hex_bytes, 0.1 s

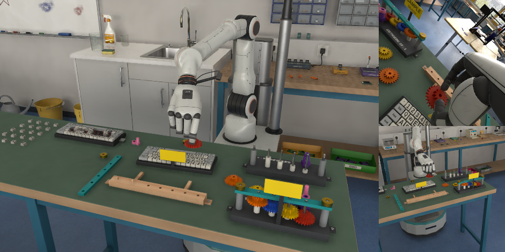R 7 528 1030, -1 100 -4, -4 -4 -100, 13, tips 24 42 155, 25 88 157, 9 64 89, -14 61 80, -31 59 72. Base. Camera 1513, 0 41 91, 100 0 0

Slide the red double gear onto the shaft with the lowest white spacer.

93B8217E9809808792FFF800800800800800800800800800800800800800800800800800800
